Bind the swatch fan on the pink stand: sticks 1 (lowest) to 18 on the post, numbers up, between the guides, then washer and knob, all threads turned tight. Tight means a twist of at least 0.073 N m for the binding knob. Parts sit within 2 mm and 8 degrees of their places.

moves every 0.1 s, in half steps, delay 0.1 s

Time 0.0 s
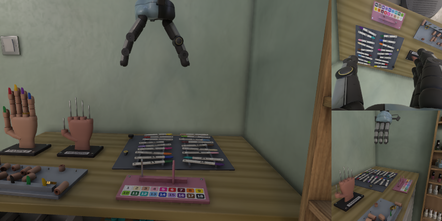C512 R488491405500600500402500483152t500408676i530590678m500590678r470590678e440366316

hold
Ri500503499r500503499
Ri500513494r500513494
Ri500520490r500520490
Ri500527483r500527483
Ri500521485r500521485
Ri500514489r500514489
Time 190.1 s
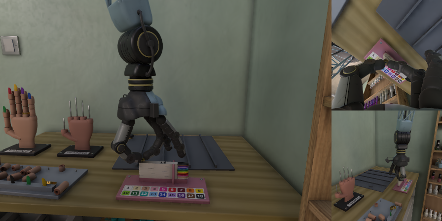C512 R481556373501600501581499559004t500484658i530606670m500511660r470605671e444380346

hold
hold
hold
Rt500501499m500498499
Rt500500499m500499500
Rt500499500m500501500
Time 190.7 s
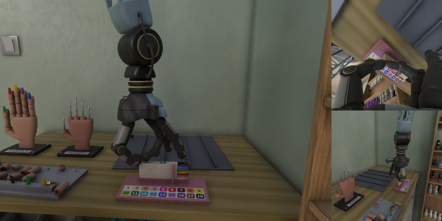C512 R481557373501600501581498559004t500484658i530606670m500511660r470605671e445380346

hold
Rt500498500m500502500
Rt500498500m500502500
Rt500495500i500504497m500506500r500505497
Rt500495500i500511493m500507500r500512493
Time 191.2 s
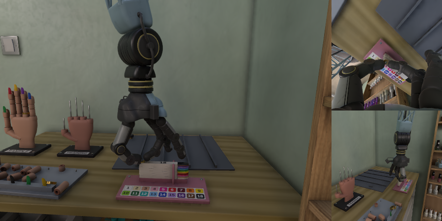C512 R481557373501600501581498559007t500482658i530606670m500513660r470605671e445380346

Rt500497500i500514490r500514490
Ri500512491r500511491
Ri500508494m500501500
Ri500505496r500509492
Ri500503498
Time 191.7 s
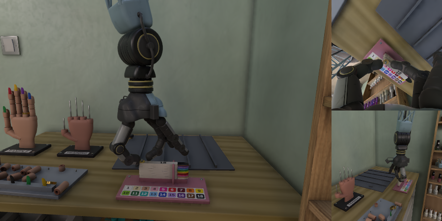C512 R481557373501600501581498559018t500478658i530622659m500520660r470617664e445380346

hold
hold
R496486512t500497500m500503500
R494472526500494500500t500493500m500507500
R488472544500466500500t500491500m500508500
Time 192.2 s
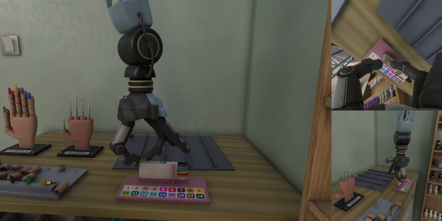C512 R481556374501600501581499559019t500478658i530625657m500520660r470623659e444380346

R484482556500436500500
R486490560500412500500
R488492556502398500500
R488496550502394500500e538508480
R488496548502394500500
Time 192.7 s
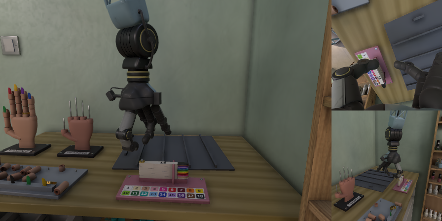C512 R478551387501600501534498594035t500469658i530625657m500528660r470623658e443379345

R488498548502396502500
R488498548502396502500
R490500548502394502500
R488502550502394502500
R488502550502394502500
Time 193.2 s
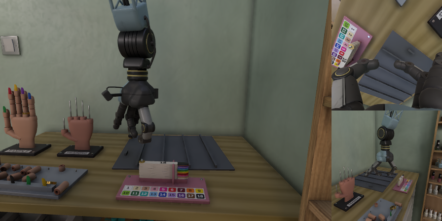C512 R475551400498600502442498581036t500469658i530625657m500528660r470623658e454383341

R486502550502396502500
R488500554502396502500
R488502554500394502500
R486504556500394502500
R484506558500394502500
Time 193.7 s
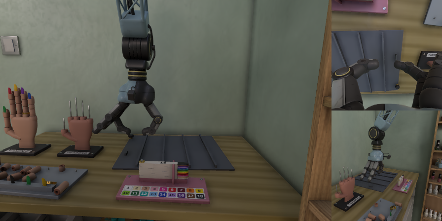C512 R471551413496600499400496499036t500469658i530625657m500528660r470623658e466393340

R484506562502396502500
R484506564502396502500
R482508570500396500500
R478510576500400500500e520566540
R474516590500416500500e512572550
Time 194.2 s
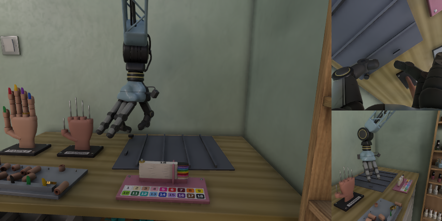C512 R467553432497600495451494413036t500469658i530625657m500528660r470623658e476411348

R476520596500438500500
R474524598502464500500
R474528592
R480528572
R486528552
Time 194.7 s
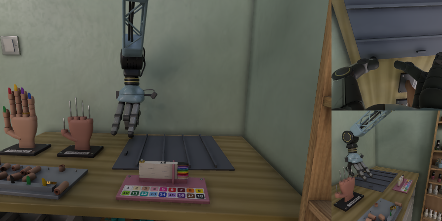C512 R461558453499600494488494401036t500469658i530625657m500528660r470623658e474425361

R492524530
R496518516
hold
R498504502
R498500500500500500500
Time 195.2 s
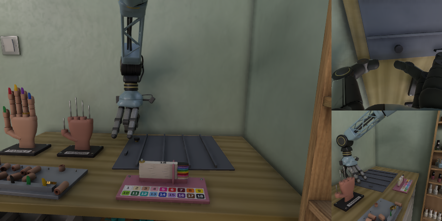C512 R459563461499600495487494401036t500469658i530625657m500528660r470623658e471432368

hold
hold
R498482502500502500500
R498466504500510500500
R496464510500540500500
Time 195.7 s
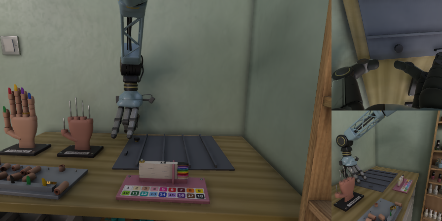C512 R459561462499600494486494401036t500469658i530625657m500528660r470623658e470430368

R494476514500570500500e482482508
R492488518500588500500e480486512
R494496516500594498500e476486514
R494500514500596498500
R494504514500594500500
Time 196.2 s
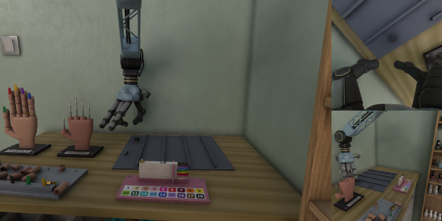C512 R458557465496600496433495426036t500469658i530625657m500528660r470623658e466426370

R496508514500592500500
R494512514500586500500
R494516514500570500500
R496522512500550500500
R498522508500528500500
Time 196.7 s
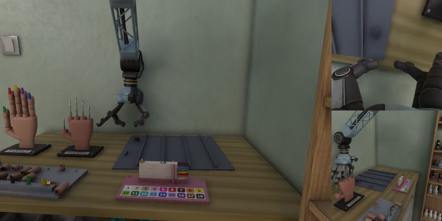C512 R456560469495600499400494495036t500469658i530625657m500528660r470623658e458423375

R496520504
R498510500
hold
hold
R500500500
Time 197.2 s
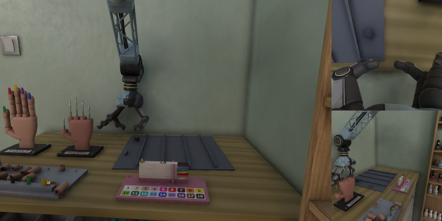C512 R456563470494600500400494507036t500469658i530625657m500528660r470623658e457426377

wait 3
R502482494500498500500
R506466488500492500500
R512464478500464500500
R518476470500432500500
R522490466500414500500e546504466
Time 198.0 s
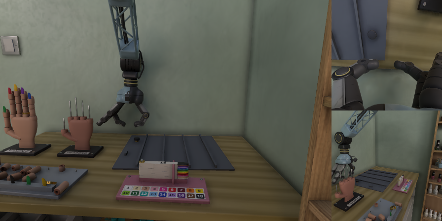C512 R457558467495600499401495490036t500469658i530625657m500528660r470623658e460422372

R522494464500408500500
R520500464500406500500
R520504466498404502500
R518508468498408502500
R518514468500414500500
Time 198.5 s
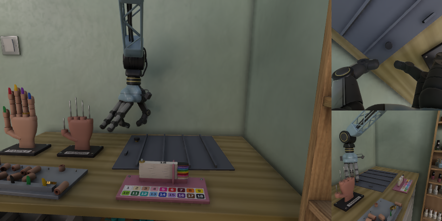C512 R462557459497600496435495424036t500469658i530625657m500528660r470623658e469424365

R516520470500434500500e530516476
R514522476500456500500e526518482
R510522484500478500500
R504518492500492500500
hold
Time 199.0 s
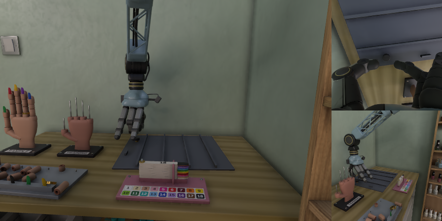C512 R466562452499600495482495402036t500469658i530625657m500528660r470623658e476427360

R500504500
hold
hold
hold
R500510500
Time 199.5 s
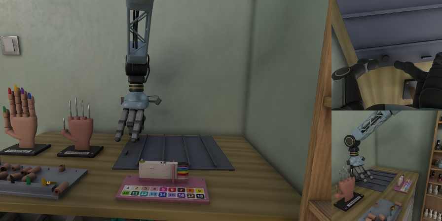C512 R466564452499600494482494402036t500469658i530625657m500528660r470623658e476428361

R498520498
R498526498
R498524500
R500520500
R500516500
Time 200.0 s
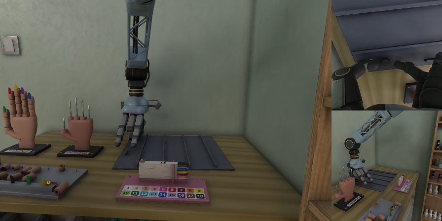C512 R466569451499600494482494402036t500469658i530625657m500528660r470623658e476431362

R500510500
R498506500
hold
hold
hold
Rt500506500m500496499r500502498
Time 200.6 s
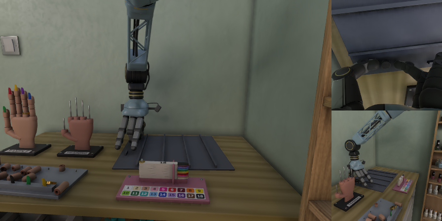C512 R466571451499600494482494402036t500469658i530625657m500528660r470623658e476432363

Rt500507500m500495499
Rm500495500
Rm500495500r500502498
Rt500502500m500495500
Rt500502500m500495500
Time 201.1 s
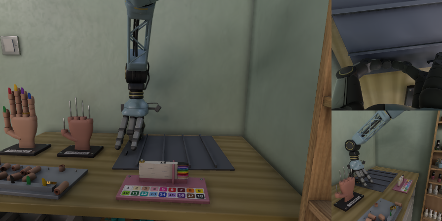C512 R466571451499600494482494402022t500476658i530625657m500521660r470622660e476432363

Rt500503500m500495500
Rt500500499m500499499
Rt500501499i500496503m500497498r500499501
Ri500493506r500496503
Rt500503499i500493506m500496498r500495504
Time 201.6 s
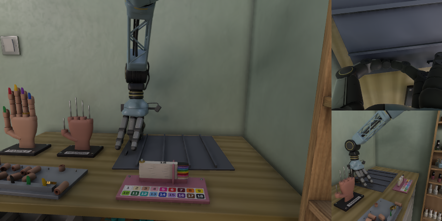C512 R466571451499600494482494402020t500476658i530622659m500519660r470621661e476432363

Ri500492506m500496499r500495504
Ri500493505r500494504
hold
Rt500502499i500494504r500496503
R500490498r500495503
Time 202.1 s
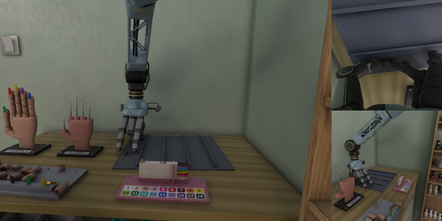C512 R466571451499600494482494402019t500476658i530612667m500519660r470612667e476432363

R502472492
R506454474i500497502r500497501
R510442450r500497501
R514442426
R518448410500498500500e520434422
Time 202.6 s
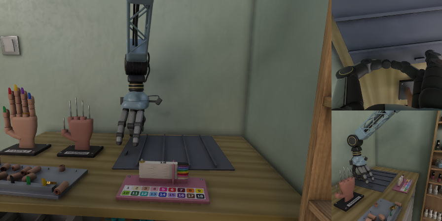C512 R467561445499600495482495402019t500476658i530607671m500519660r470606670e477424357

R520458402
R520466396498496502500
R520472394498496502500
R520480392498496502500
R522484392498496500500e510456420
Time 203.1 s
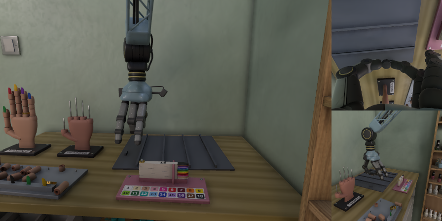C512 R472552418499600495485495401019t500476658i530606671m500519660r470605671e481408337

R522486392498496500500
R522490392498496500500
R520492392498496502500
R520498396
R520502402498498500500e502476432
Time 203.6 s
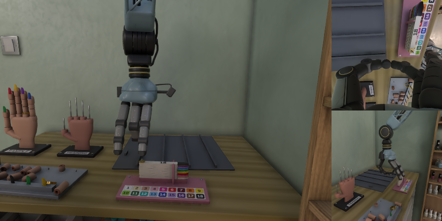C512 R477549390499600495489495401019t500476658i530606671m500519660r470605671e481396317

R516506416498498500500e502482444
R512508434
R510510456
R506512474
R502510490
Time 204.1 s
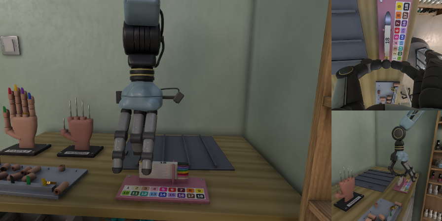C512 R481551372499600495490494401019t500476658i530606671m500519660r470605671e482392303

R500506496
hold
hold
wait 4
R494502502
R490504504
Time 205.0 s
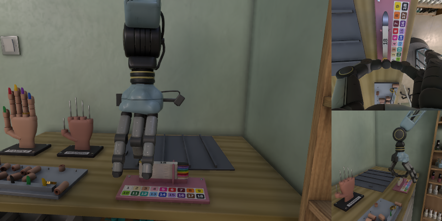C512 R481552372499600494489494401019t500476658i530606671m500519660r470605671e482392304

R492508504
R496508502
R500508500
R500506500
R500506500
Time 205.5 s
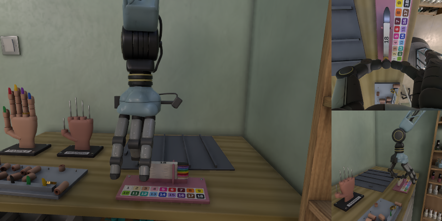C512 R480554373499600494490494401019t500476658i530606671m500519660r470605671e482393305

R500506500
R500506500
hold
R498502500
hold
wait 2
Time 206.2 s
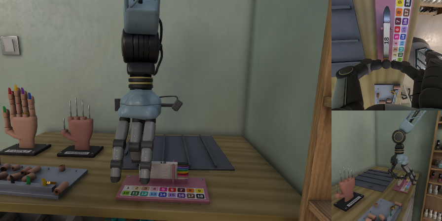C512 R480555373499600494489494401019t500477657i530606671m500519660r470605671e483394306

R500500500500512500500t500503499i500499500m500493497r500500501
R500500498500530500500t500505498i500497501m500490495r500497502
R500500500500562500500i500495502r500493504
R502500500500590498500t500506498i500493504m500490495e480482520
R502500502500606498500i500493504r500494503
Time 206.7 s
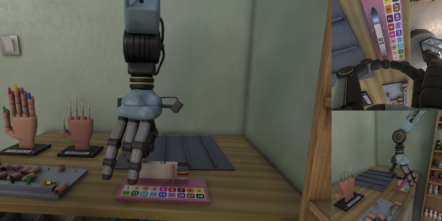C512 R480555373497600495451494413018t500477657i530601673m500518659r470600674e480392309

R502500500500610498500i500494503r500495502
R502500502500610500500
R502500502500610500500
R504500502500612500500
R504500500500612500500
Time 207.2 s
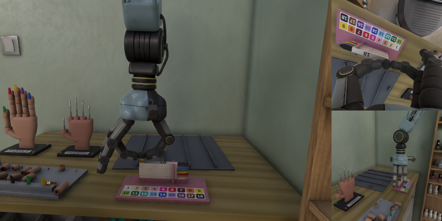C512 R480555373495600499401495484018t500478657i530595676m500519660r470595676e473387315

R504500500500612500500
R504500500500610500500
R502500500498610500500
R502500500498612500500
R502500500500612498500
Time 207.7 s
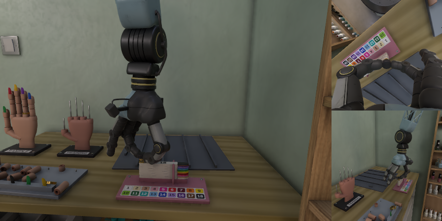C512 R481555373496600504442495581018t500478657i530595676m500519660r470595676e461381327

R502500498500610498500
R502500498500610500500
R502500498498612500500
R502500498498612500500
R502500498498608500500
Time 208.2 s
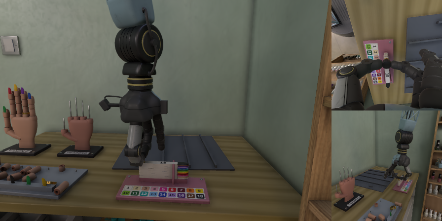C512 R481555373501600505528495596018t500478658i530595676m500519660r470595676e452378336

R502500498500594500500
R502500498500576500500
R502500498500550500500
R502500498500528500500
R502500498500512500500
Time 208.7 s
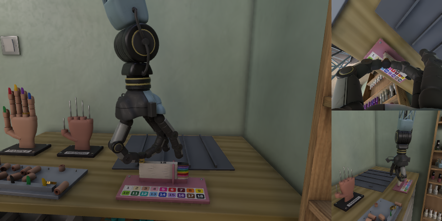C512 R481555373504600503584495555018t500477658i530595676m500518659r470595676e442378346

hold
hold
R500500498496496504500t500504498m500492496
R500500498494494508500t500502499m500497499
R500500496494494508500t500499500m500500501
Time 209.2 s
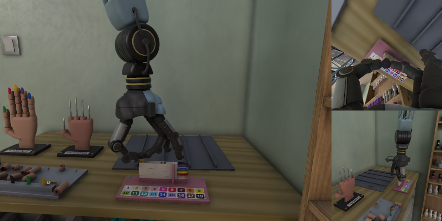C512 R481555373503600501585497553018t500477658i530595676m500518660r470595676e442379346

R500500496498494504500m500501500
R498500498500492502500t500499500
R500500498500482502500m500501499
R500500498500452500500t500497500m500502500
R500502498500422500500t500495500m500504500
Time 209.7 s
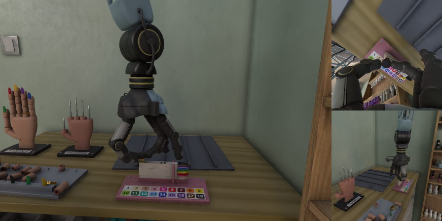C512 R481555372500600500579500562022t500475658i530595676m500520660r470595676e443379346

R500500500500398500500t500497500
R500500500500386502500t500499500m500502500
R500500502500382502500i500512494m500501500r500512494
R500500500500382500500i500517491m500501500r500517491
R500500502500382500500i500517490r500517490
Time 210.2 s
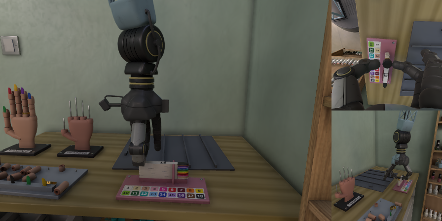C512 R481555373500600499484501599028t500472658i530605671m500524660r470605671e452379337

R500500500500382500500i500516489r500515489
R500500500500382502500i500513490r500513491
R500500500500382502500r500509493
R500500502502382502500i500504496r500506496
R500500502502382502500i500504496
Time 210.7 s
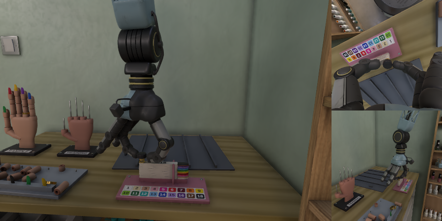C512 R481555373500600499410500543029t500472658i530621660m500525660r470622659e460381329

R498502500500386500500
R498500500500388500500i500503497
R496500500500390500500
R500500498500392502500
R498500498500396502500i500503497e544526450
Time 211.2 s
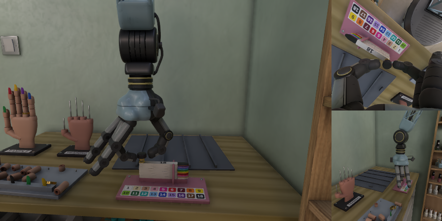C512 R480555373500600499417500444029t500472658i530620661m500525660r470624657e470385318

R498500500502400502500
R498500498502408500500i500503497
R498500500500422500500i500503497
R498500500500444500500i500506494
R500500500500472500500i500507494
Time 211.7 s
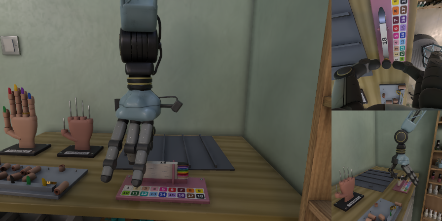C512 R480555373500600500483500401029t500472658i530618663m500525660r470624657e479390307

hold
Ri500505496
Ri500502498
R500500498500506500500t500503500i500501499m500497500
R500500498500518500500t500505500m500495500
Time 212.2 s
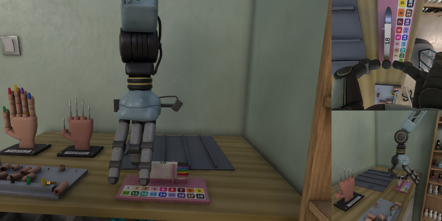C512 R480555373500600500490500400029t500472658i530624658m500525660r470624657e480391306

R500500500500538500500t500505500m500495500
R500500500500566500500t500504500m500495500
R500498500500588500500t500498500m500499500
R500500500500598500500t500500499i500499501m500497498r500499501e470480534
R500500500500600500500t500503497i500495504m500493496r500493506
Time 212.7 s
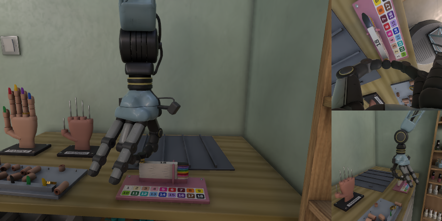C512 R480555373500600500441500419021t500475658i530625657m500520660r470624657e476388311

R502500502500604500500t500506497i500493506m500491495
R502500502500608498500t500505498i500493506r500492506
R504498502500610498500t500505498i500492506m500491496r500492506
R504498502498610500500i500492506m500490496r500492506
R504498502500612500500i500492506r500492505
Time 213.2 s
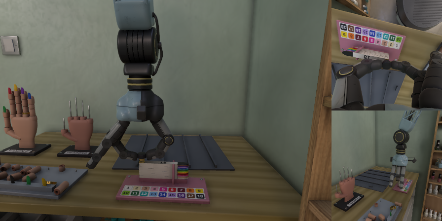C512 R480555373500600500400500502019t500477657i530615665m500519659r470614666e466383322

R504498500500612500500i500492505r500492505
R502498500500612500500r500492505
R504498500498610500500i500497502r500492505
R504498500498610500500i500495503r500493504
R504498500500612500500
